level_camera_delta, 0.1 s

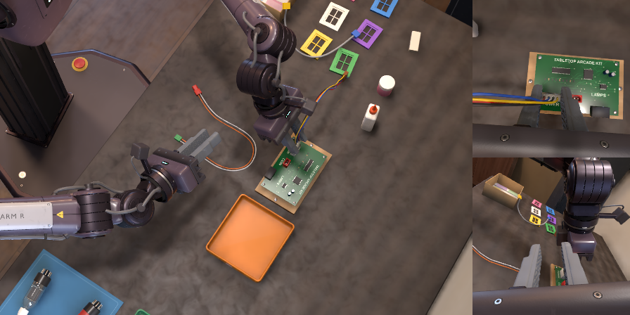R -42 1388 572, 65 19 74, 68 -59 -44, 24. L 136 1496 608, 41 88 -26, -54 0 -84, 22. Camera 1561, 1 93 36, 100 -1 0

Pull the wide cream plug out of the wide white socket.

R500500500 L500497500500500500478
